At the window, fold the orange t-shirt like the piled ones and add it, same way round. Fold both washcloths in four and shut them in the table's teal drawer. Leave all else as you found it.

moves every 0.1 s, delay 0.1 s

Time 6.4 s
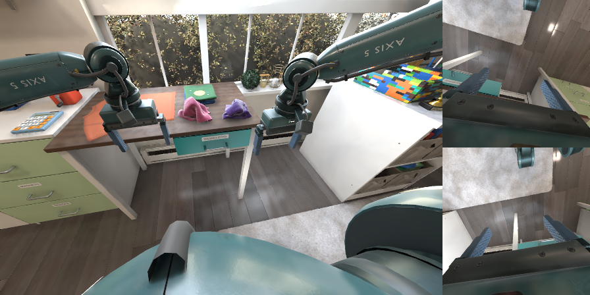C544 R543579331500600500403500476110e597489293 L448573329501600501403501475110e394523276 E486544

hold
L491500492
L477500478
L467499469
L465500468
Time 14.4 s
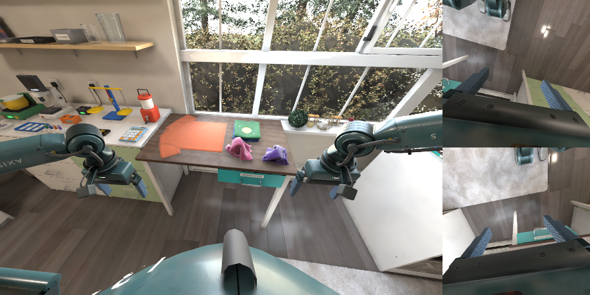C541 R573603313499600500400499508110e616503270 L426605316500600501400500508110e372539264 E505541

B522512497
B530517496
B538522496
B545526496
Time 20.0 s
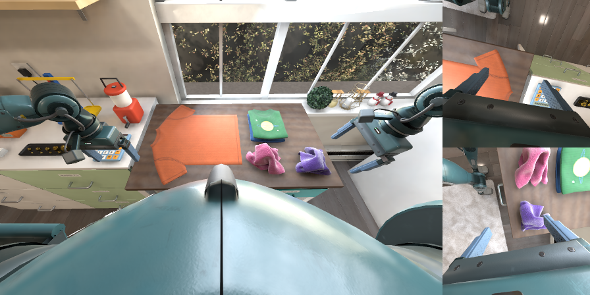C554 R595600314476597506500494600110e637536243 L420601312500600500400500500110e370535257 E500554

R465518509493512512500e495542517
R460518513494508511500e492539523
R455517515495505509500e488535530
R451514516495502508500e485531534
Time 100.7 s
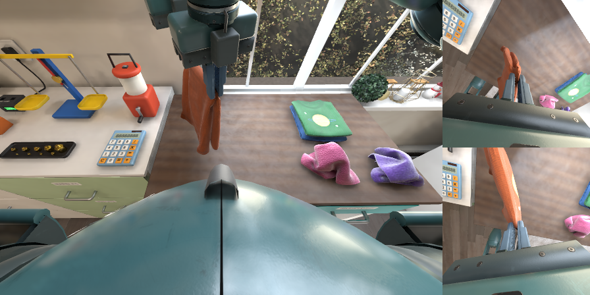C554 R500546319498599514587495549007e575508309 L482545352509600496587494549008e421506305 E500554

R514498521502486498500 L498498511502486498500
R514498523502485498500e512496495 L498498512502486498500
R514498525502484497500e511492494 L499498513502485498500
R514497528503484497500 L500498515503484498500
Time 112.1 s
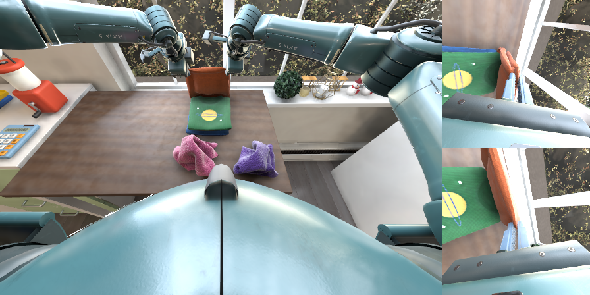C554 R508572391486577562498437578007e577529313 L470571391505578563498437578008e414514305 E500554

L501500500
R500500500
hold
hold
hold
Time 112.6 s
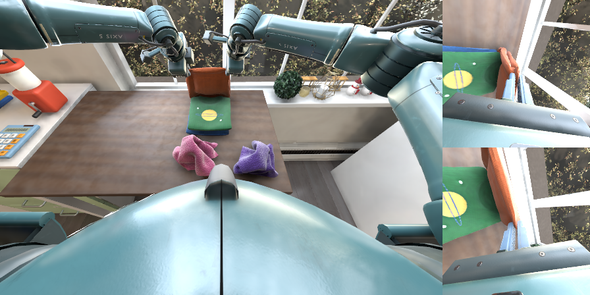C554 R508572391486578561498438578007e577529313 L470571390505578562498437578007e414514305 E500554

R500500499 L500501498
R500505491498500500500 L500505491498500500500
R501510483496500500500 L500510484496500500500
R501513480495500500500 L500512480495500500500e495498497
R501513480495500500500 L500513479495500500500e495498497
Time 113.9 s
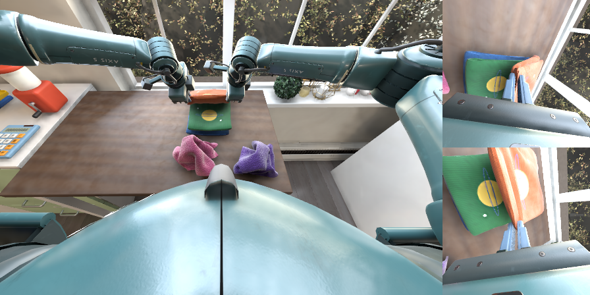C554 R508588370486587548498451587007e584534311 L471587370506587549499451587008e408516303 E500554

R501514486497500500500 L501513485497500500500
R501513486497500500500 L501512486497500500500e499501500
R501512486497500500500 L501513487497500500500e499501500
R501511488497500500500 L500512487497500500500
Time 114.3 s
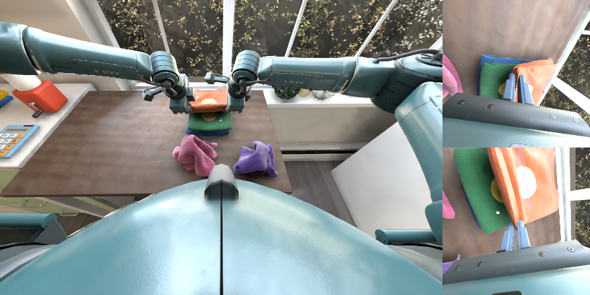C554 R509594364486588544498455589007e586537311 L471593363506589545499455589008e407518303 E500554

R500512489 L500511488e497508500
R500511489498500500500 L500510489498500500500e495514500
R501510490498500500500 L501510490e495513500
R501508492 L500509491498500500500
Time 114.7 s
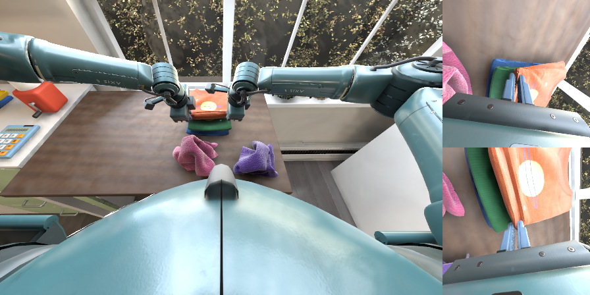C554 R509600358486590541498458591007e588539310 L472598357506591542498458591008e405522303 E500554

R500505495499500500500 L500506494
hold
hold
hold
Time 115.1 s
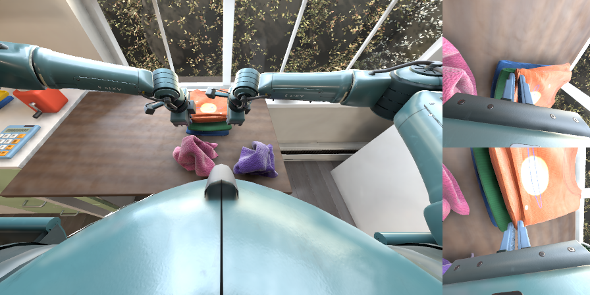C554 R509602357486590540498459591007e588540310 L472600356506591542498458591008e405523303 E500554

hold
L500503499
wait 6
L500503498
R501500497498500499500 L500502496497500500500
R501500494496500499500 L500502493495500500500
R500500493496500500500 L500502492495500500500
R500500493496500500500 L500502492495500500500
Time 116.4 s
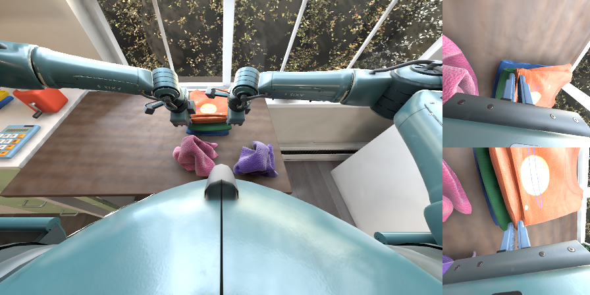C554 R509601355486592537498462593007e588540310 L472600354506592539498461592008e405523303 E500554

R500499493496500500500 L501501491494500500500
R500499493496500500507 L501501492495500500506
R500499495497500500500 L500501494
R500499497498500500509 L500501496497500500512
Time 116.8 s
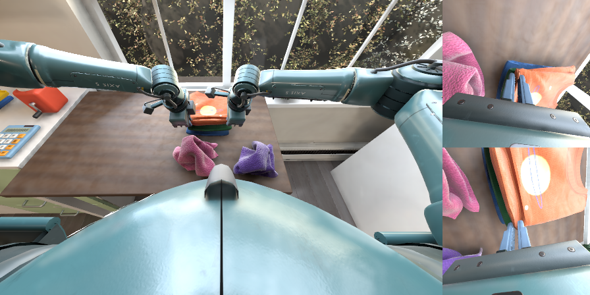C554 R509601352486594532498467594014e588540310 L472600351506594533498467594014e405523303 E500554

R500498498498500500500 L500499497497500500500
R500498498498500500508 L501498497497500500508
R500498497497500500500 L500498497497500499500
R500499496497500500500 L500498497497500500500
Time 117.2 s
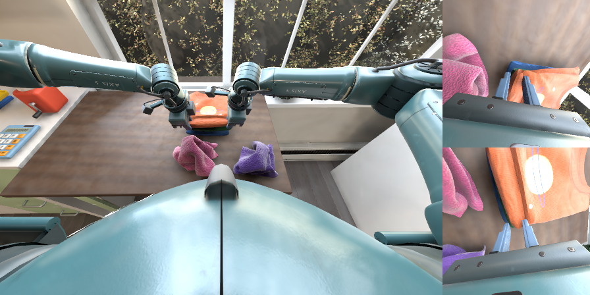C554 R509600351486595529498470595030e588539310 L472599350506595529498471596030e404523302 E500554

R500499495496500500500 L500498495497500500500
R500498494496500500500 L501498494496500500500
R500498493495500500500 L500498493494500500500
R500498492494500500500 L500498492494500500500
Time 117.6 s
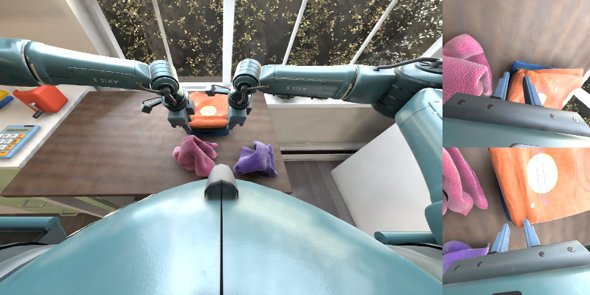C554 R509600348486596524498476597030e588539310 L472599348506597524498476597030e405522302 E500554

R500497493493500500500 L500497493494500500500
R500496494494499500500 L500496494494500500500
R500494496495499500500 L500494496494500500500
R500490497495500500500 L500491497495500500500
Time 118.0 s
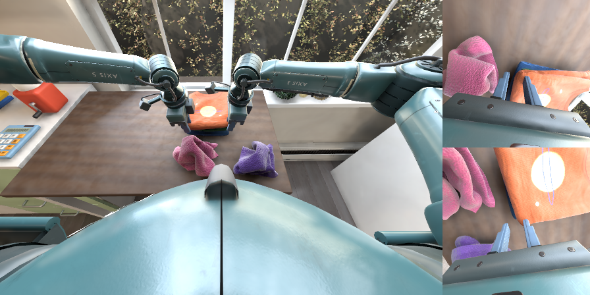C554 R509598345486598515498485599030e587538310 L472597345506599515498485599030e405522302 E500554

R500484498495500500500 L500485498495500500500
R500480498495500499500 L500480499496500500500
R500476498496500500500 L500475499496500500500e502487498
R501475499496500500505 L499474499496501500504
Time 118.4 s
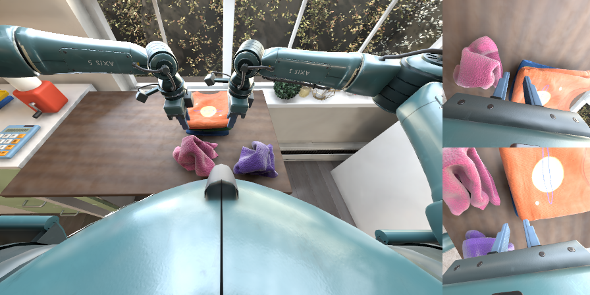C554 R509591344487599507498492600030e586535311 L472590344507599508498492600030e405519302 E500554

R507481500497500499500 L494481498497504500500
R513488500499500498505 L488490498499507501506
R518492499499500498500 L484492497500510501500
R520491498499500498504 L482491496499512501505
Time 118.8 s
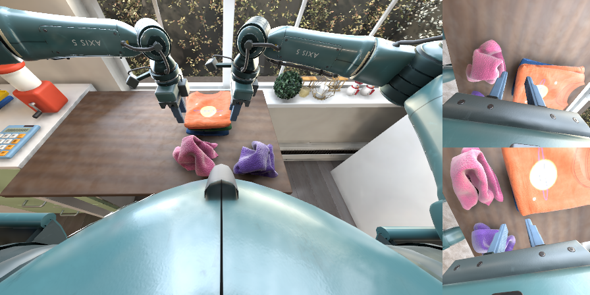C554 R512584344488599504498495600039e588532310 L469583343506600504504495600038e404516300 E500554

R521490498499500497500 L481491495499514502500
R523489499499500497504e513490493 L479491494499515502504
R524489499499500497500 L478489495500515502500
R524489498499500497505 L477489495500514502504
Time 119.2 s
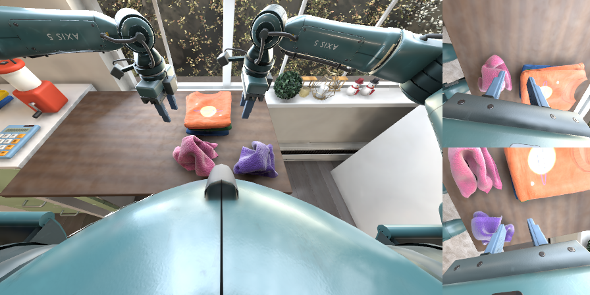C554 R523579344492600503498497600047e595528306 L460578340505600502527497596047e396516294 E500554

R524489498499500497500 L478489494499514502500
R524489498499500497504 L479490495499514502505
R522489499499500497500 L480490496499514502500
R521490499499500497504 L481491496499513502504
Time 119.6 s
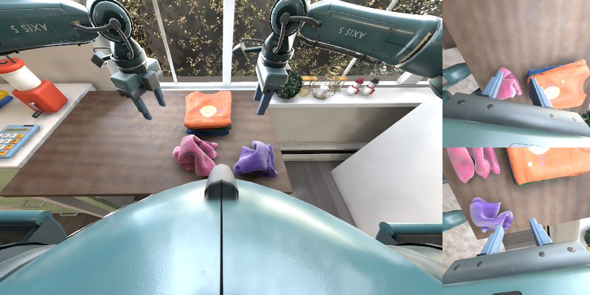C554 R533574343496600501498499600056e600525303 L450573338502600501547498588056e391515289 E500554

R519491499499500497500 L483492496499511501500
R515493499 L486494496500509501500
R509496499 L491496498500506501500
hold
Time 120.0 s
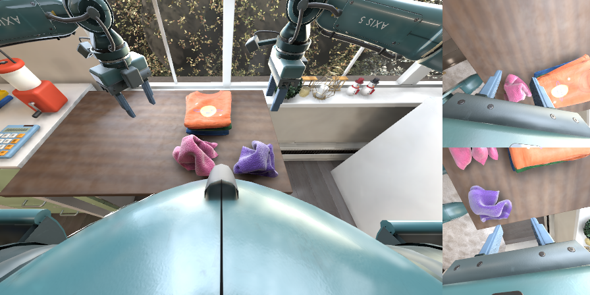C554 R541570343499600500498500600060e604524301 L443570337500600500560500580060e388516286 E500554

hold
hold
R496503496500496499500
R492505492500491499497
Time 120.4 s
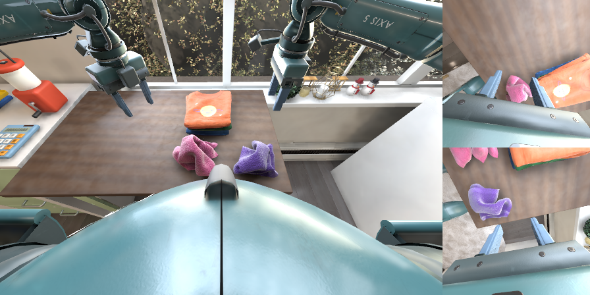C554 R541570342500600500497500600060e604524301 L443570337500600500561500579060e388516286 E500554

R489506490500488500500
R488507489500487501500
R487507488500486500500
R487507487500485500500
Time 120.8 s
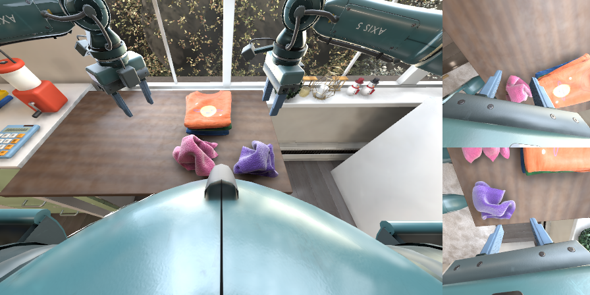C554 R537573339500600500482500598057e603525301 L443570337500600500561500580060e388516286 E500554

R486508486500484500500
R486509485500483500497
R485509485500483500500
R484509485500482500500e492500505
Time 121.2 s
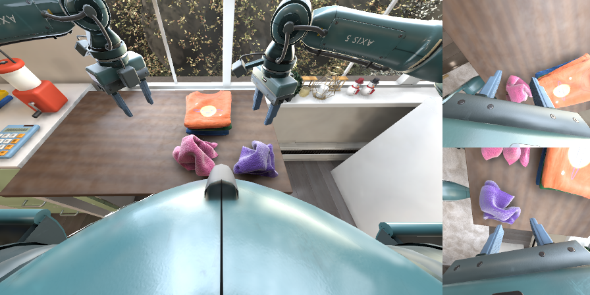C554 R530576332500600500456500590054e600528304 L443570337500600500561500580060e388516286 E500554

R484509484500482500500
R484509484500482500500
R484510484500481500500
R483510484500481500500
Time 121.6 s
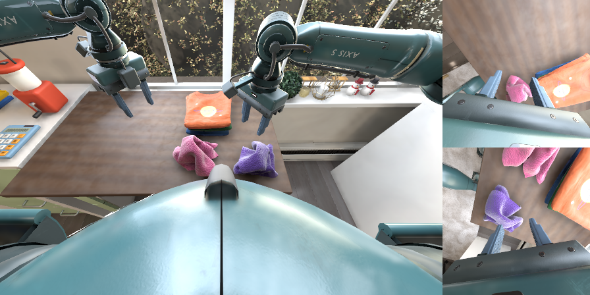C554 R524580326500600500436500577054e597528305 L443570337500600500561500580060e388516286 E500554

R483509484500481500497
R484509484500482500500
R484509484500482500500
R484509484500482500500
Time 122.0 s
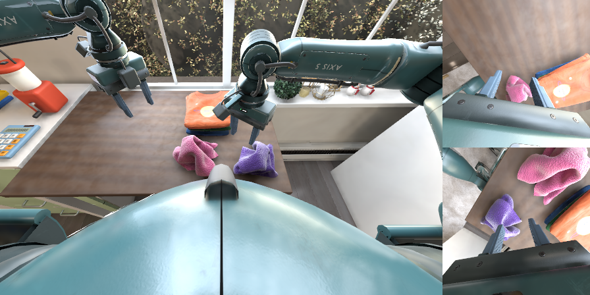C554 R516585318500600500415500553051e590531309 L443570337500600500561500580060e388516286 E500554

R485509485500482500500
R486509486500483500500
R486508486500484500497
R486508486500485500500
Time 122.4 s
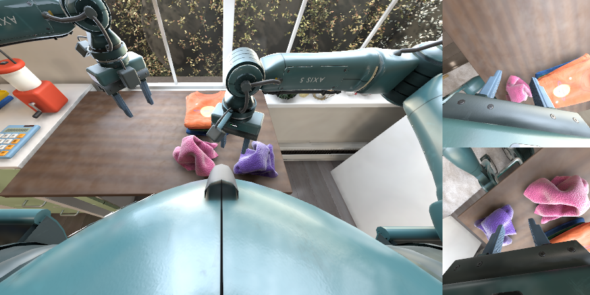C554 R509589311500600500404500528051e584533311 L443570337500600500561500580060e388516286 E500554

R487507488500486500500
R488507489500487501500
R489506489499488501500
R491505491499489500500
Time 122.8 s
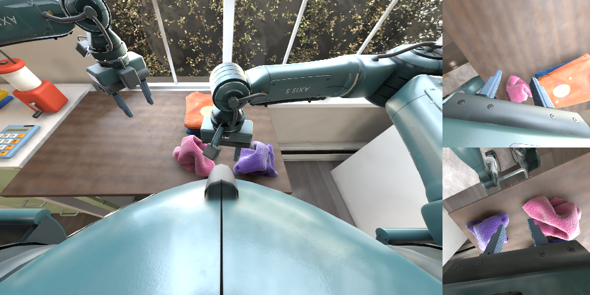C554 R504592306500600500400500508048e579535313 L443570337500600500561500580060e388516286 E500554

R495503495
R499501498500498500500
hold
hold
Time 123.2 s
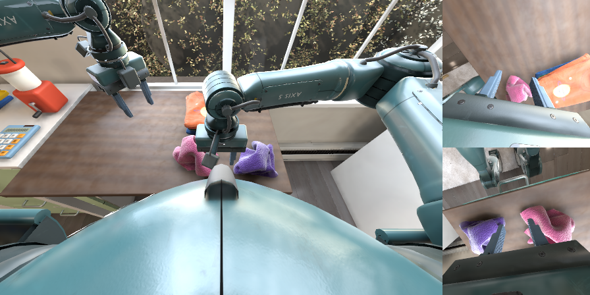C554 R502593304500600500400500499048e577535313 L443570337500600500561500580060e388516286 E500554

R497507501
R495514502
R494518502
R493520502
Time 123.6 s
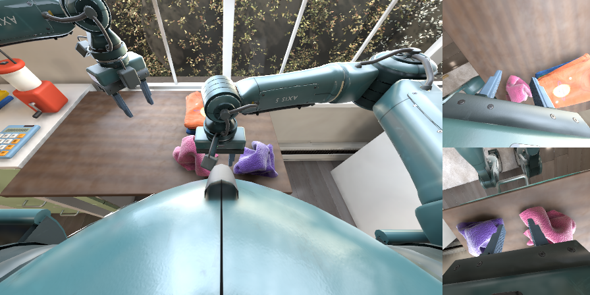C554 R501597304500600500400500500048e575538314 L443570337500600500561500580060e388516286 E500554

R492522502
R492522502
R492522502
R493521503
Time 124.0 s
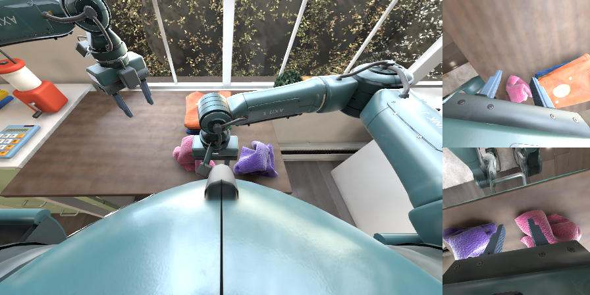C554 R497605305500600499400500500048e573542314 L443570337500600500561500580060e388516286 E500554

R493519502
R494515501
R497509501
hold
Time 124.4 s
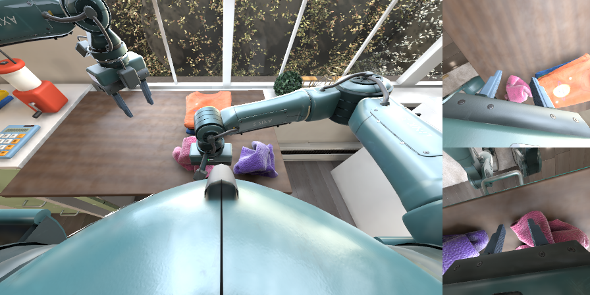C554 R494614306500600500400500499048e569547314 L443570337500600500561500580060e388516286 E500554

hold
hold
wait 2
R499501500500500500494
R498502500500500499488
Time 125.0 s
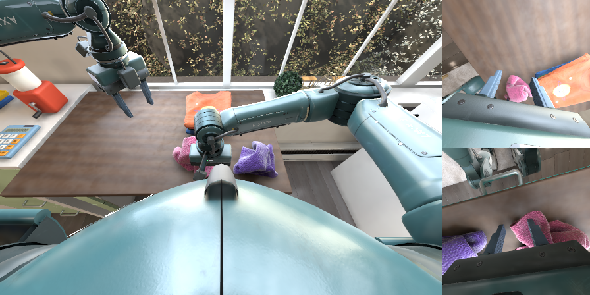C554 R494614306499600500400499499047e569547314 L443570337500600500561500580060e388516286 E500554

R498502500
R498501500500501499494
R498502500
R498502500500500500494
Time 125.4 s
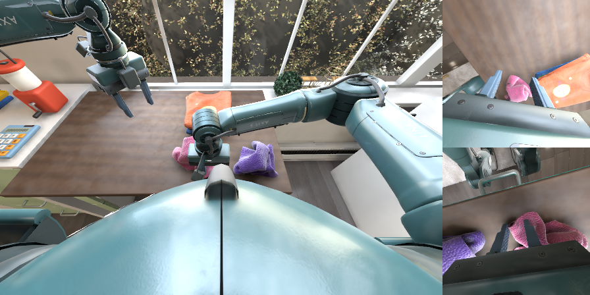C554 R493614306500600500400500500029e568547314 L443570337500600500561500580060e388516286 E500554

R498501500
R498502500499500499494
R497502500
R498502499500500499494
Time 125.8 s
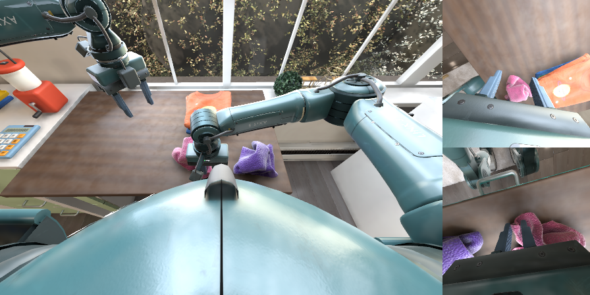C554 R492614306500600500400500500018e566547314 L443570337500600500561500580060e388516286 E500554

R498502499500500500500
R498502499500500500495
R497502500
R498502500
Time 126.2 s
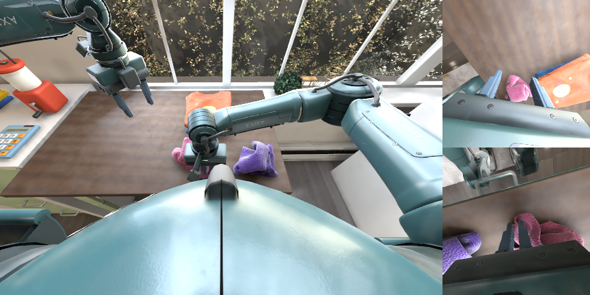C554 R491614306499600500400500500009e565547314 L443570337500600500561500580060e388516286 E500554

hold
hold
hold
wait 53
R499491500
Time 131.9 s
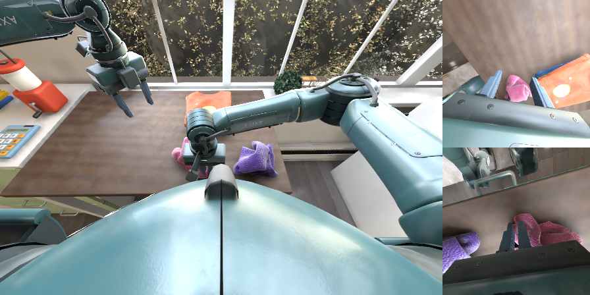C554 R490614306500600500400500500009e565547314 L443570337500600500561500580060e388516286 E500554

R499481501
R499475503
R499473503
R498472504
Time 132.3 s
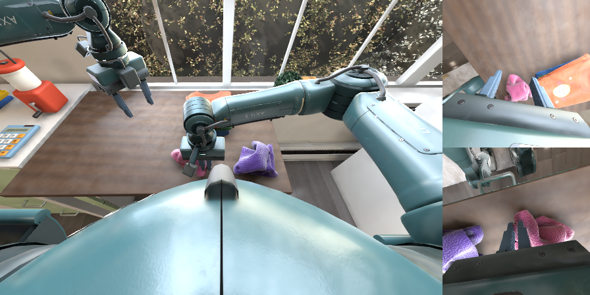C554 R490604307500600500400500500008e565542315 L443570337500600500561500580060e388516286 E500554

R497471504500501500500
R496469506501504501500
R495469506501508502500
R494467507502511503500
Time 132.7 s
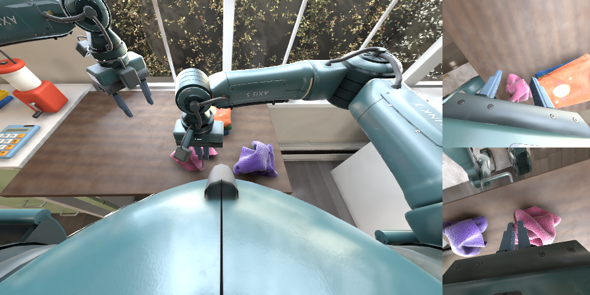C554 R488591309498600501400498506008e565535315 L443570337500600500561500580060e388516286 E500554

R493465509502511503500
R492464509502511503500
R492464510502511503500
R492464510502510503500
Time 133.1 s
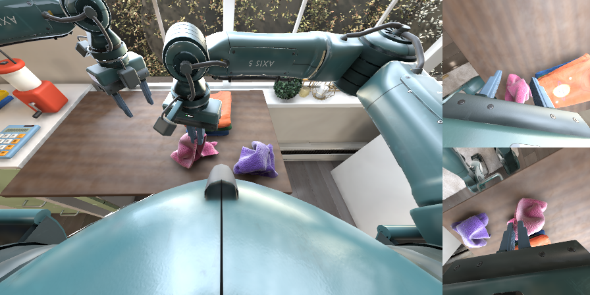C554 R485577313494600504402494520008e564530315 L443570337500600500561500580060e388516286 E500554

R493465510502510503500
R495466509502511504500
R497468509502511504500
R497469509501512504500
